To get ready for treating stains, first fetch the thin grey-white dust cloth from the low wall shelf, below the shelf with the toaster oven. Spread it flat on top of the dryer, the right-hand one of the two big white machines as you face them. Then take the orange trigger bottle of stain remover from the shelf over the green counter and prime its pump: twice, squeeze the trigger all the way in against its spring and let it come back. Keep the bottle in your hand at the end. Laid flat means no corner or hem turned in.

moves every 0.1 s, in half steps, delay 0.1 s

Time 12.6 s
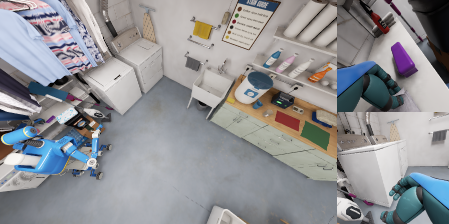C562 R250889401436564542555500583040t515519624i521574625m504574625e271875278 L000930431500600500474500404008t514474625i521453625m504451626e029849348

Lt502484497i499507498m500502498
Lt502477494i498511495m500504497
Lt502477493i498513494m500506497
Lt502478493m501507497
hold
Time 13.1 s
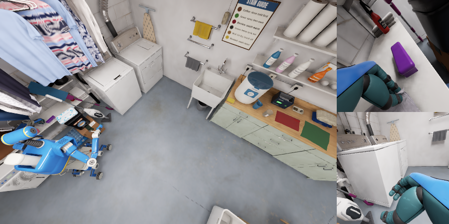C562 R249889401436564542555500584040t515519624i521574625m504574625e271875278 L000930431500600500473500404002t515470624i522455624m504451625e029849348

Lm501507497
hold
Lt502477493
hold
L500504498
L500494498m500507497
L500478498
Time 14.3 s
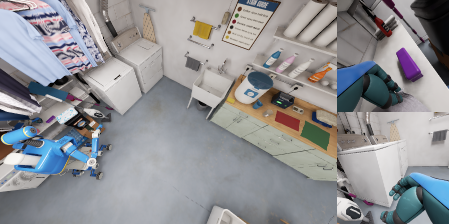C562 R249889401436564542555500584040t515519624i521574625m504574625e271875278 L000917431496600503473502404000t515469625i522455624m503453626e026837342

L503420496508500512500
L503420496508500512500e499426471
L505432497509500510500
L504446499507500507500
L502468498503500505500
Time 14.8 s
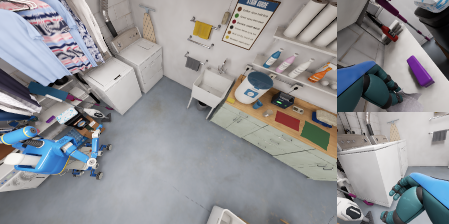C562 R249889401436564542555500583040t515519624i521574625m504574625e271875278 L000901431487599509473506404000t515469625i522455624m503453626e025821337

hold
L500496498
L500494500
hold
hold
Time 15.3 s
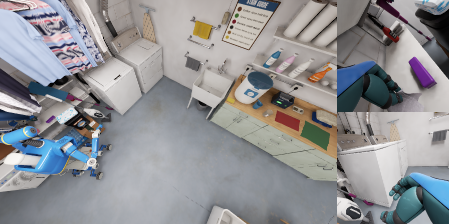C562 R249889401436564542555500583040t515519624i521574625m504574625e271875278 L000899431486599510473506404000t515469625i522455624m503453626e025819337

L510488489
L523484482
L534482479e508454489
L536476480e502478478
L532478477
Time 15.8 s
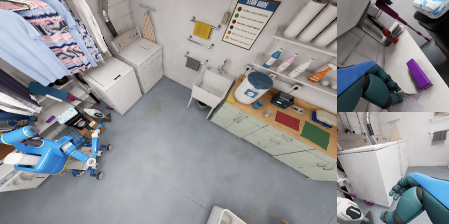C562 R249889401436564542555500584040t515519624i521574625m504574625e271875278 L001898428486599510473506404000t515469625i522455624m503454626e026811334

L526484476
L523486482
L530484477e495508455
L548478465e493524430
L563468460e495532418
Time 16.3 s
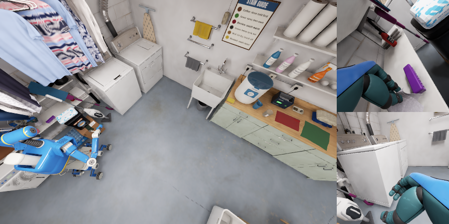C562 R249890401436564542555500584040t515519624i521574625m504574625e271875278 L009894422486599510473506404000t515469625i522454624m503454626e026813323

L571462463e499532423
L573456476502500498500e502526440
L577452490511496498500e503530444
L567454499515492496500e503536456
L546464504513494496500e502538474
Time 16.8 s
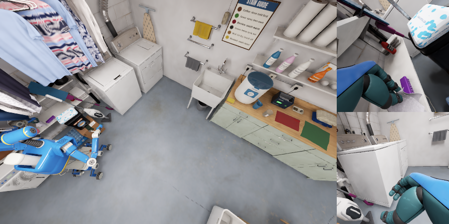C562 R249889401436564542555500584040t515519624i521574625m504574625e271875278 L027884417487598515476512404000t515469625i522454624m503454626e026821307

L526478504507496497500e500544488
L510482502504498501500e503592482
L510482502504498501500e514658490
L519490505505498497500e524676512
L526490512e522622526
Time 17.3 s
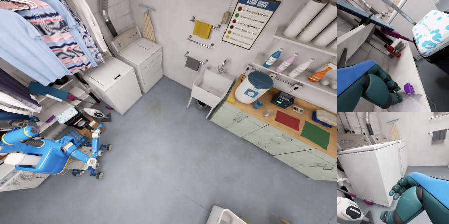C562 R249889401436564542555500584040t515519624i521574625m504574625e271875278 L031880418488597520479517404000t515469625i522454624m503454626e028848305

L525490510502498498500e513562518
L519484507504498501500e512544514
L517482505506498499500e517554517
L529474511509496497500e538598543
L551458521513492496500e567644586
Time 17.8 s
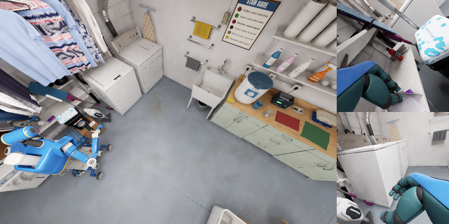C562 R249889401436564542555500583040t515519624i521574625m504574625e271875278 L037877421488597523481521404000t515469625i522454624m503454626e034865311

L572444530517490495500e595656625
L580438532519490495500e608630644
L576440529519490495500e604590633
L561452522515492496500e584554605
L540468515509494497500e554526568
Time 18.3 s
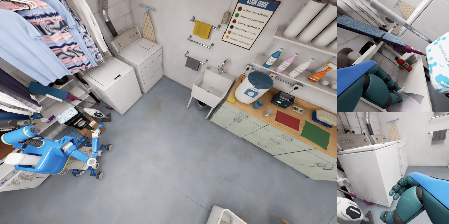C562 R249890401436564542555500584040t515519624i521574625m504574625e271875278 L054864429490592537490536407000t515469625i522454624m503454626e057893341

L519482505e525510533
hold
hold
hold
L498498500
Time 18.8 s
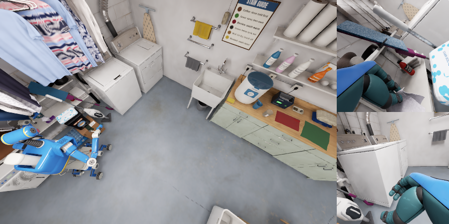C562 R249890401436564542555500584040t515519624i521574625m504574625e271875278 L056862430490592538491537408000t515469625i522454624m503454626e060894346

hold
B500499500
B498494501
L500498498502500500500 B495486503
B492477505
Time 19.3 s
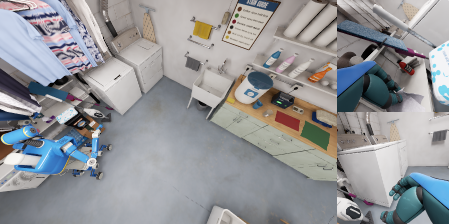C562 R250889400436565542555500584040t515519624i521574625m504574625e274875277 L057863429490592538492537408000t515469625i522454624m503454626e062894344

B489468507
B487460508
B485453510
L505494497 B482447511
B480442512
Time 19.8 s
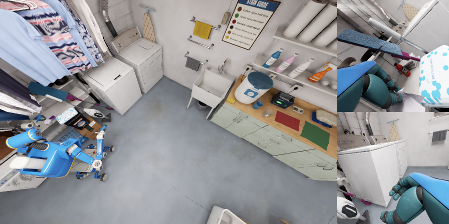C562 R269890394435564540552500585040t515519624i521574625m504574625e296875272 L075862416489592538494538408000t515469625i522454624m503454626e082895332

B479438513
B479435513
B478433514
B478433514
B478433514
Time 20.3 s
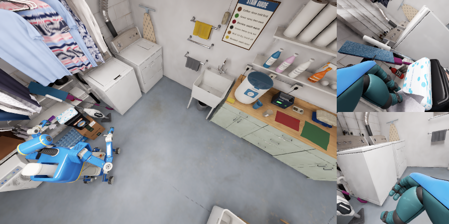C562 R298890385433564537548500588040t515519624i521574625m504574625e331875264 L103862397487592537499538407000t515469625i522454624m503454626e115895313

B479435513
B479438513
B481442512
B483448511
B485454510
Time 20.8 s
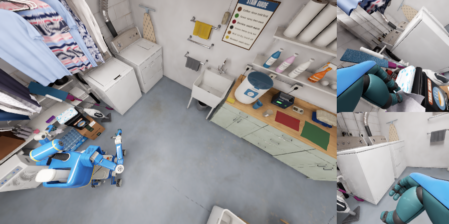C562 R326890378431564533544500590040t515519624i521574625m504574625e363875259 L131861381485592537503538408000t515469625i522454624m503454626e145895298

B487462508
B490470506
B492478504
B495487503
B499494502
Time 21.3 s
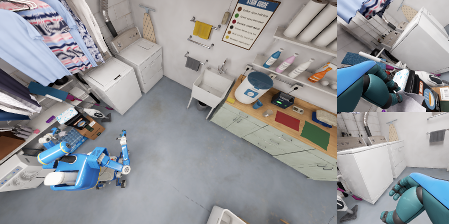C562 R339890375430564532542500591040t515519624i521574625m504574625e378875257 L143861374484592537505538408000t515469625i522454624m503454626e160895291

B502496502
B505493503
B509487505
B513481508
B516476511
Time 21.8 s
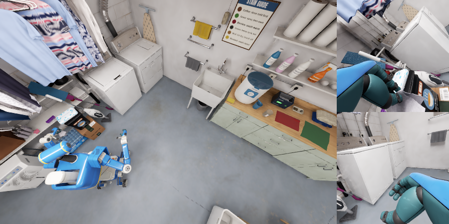C562 R340889380430564531540500592040t515519624i521574625m504574625e383875262 L145862376484592536507538408000t515469625i522454624m503454626e164895293

B518472513
B522468515
B525464516
B528460518
B530456520
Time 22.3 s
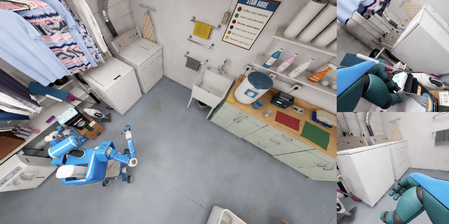C562 R351889397428564527535500594040t515519624i521574625m504574625e400875282 L156862382482592535512538408000t514469625i522454624m503454626e180895301

B532452522
B535449524
B537447525
B539445525
B540442526
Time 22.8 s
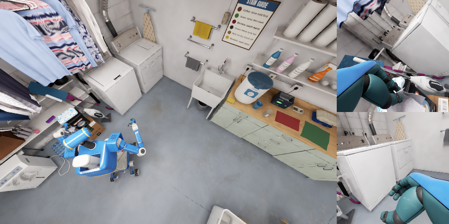C562 R365889425426564520527500596040t515519624i521574625m504574625e424875315 L173862393479592534520538410000t514469625i522454624m503454626e203895314

B541440527
B542439528
B543438529
B543438529
B543438529
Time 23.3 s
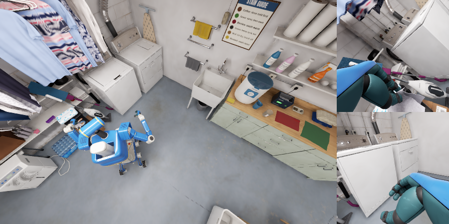C562 R379890460424564513516500599040t515519624i521574625m504574625e449875357 L191862408475592531529538412000t514469625i522454624m503454626e229895332

B543438528
B542440528
B542441527
B540442527
B539444526
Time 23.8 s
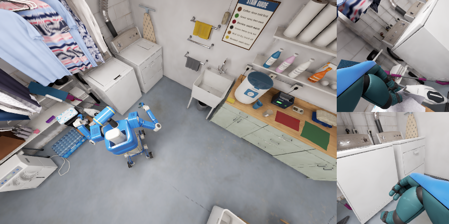C562 R388890496423564505506500600040t515519624i521574625m504574625e468875400 L206862425472592528538538416000t514469625i522454624m503454626e252895353

B537446525
B535449523
B532452522
B530456520
B528460518
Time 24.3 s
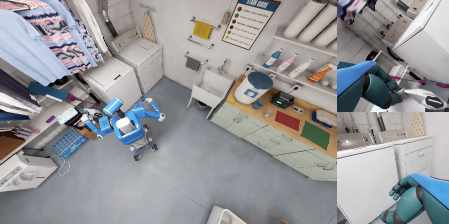C562 R394890526423564498498500600040t515519624i521574625m504574625e481875437 L219862440470592526545538419000t514469625i522454624m503454626e270895372

B525464517
B522467515
B519472513
Lt503477492 B516476511
B512482508
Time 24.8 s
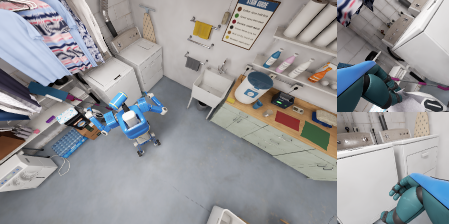C562 R396890545423564494492500600040t515519624i521574625m504574625e488875461 L225862450468592524549538422000t514469625i522455624m503454626e280895385

B509487506
B505492504
B502496502
B501496501
B502493502
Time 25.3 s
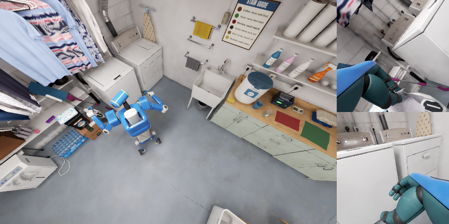C562 R396889549424564493491500600040t515519624i521574625m504574625e489875467 L227862452468592524551538422000t514469625i522455624m503454626e283895388

B503487503
B505480505
B506474507
B508469508
B509464509
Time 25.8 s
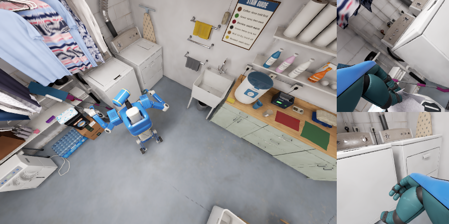C562 R401889558424564492489500599040t515519624i521574625m504574625e496875477 L233862457468592523552538423000t514469625i522455624m503454626e291895394

B511460511
B512455513
B513451514
B513447514
B515443515
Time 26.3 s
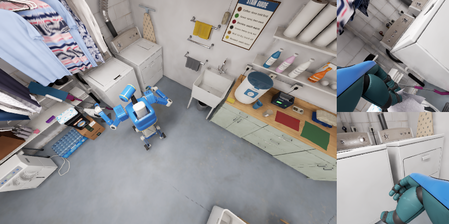C562 R411890577424564488484500599040t515519624i521574625m504574625e510875501 L249862468467592522556538426000t514469625i522455624m503454626e309895409

B516439516
B517436517
B517433518
B518430519
B519429520
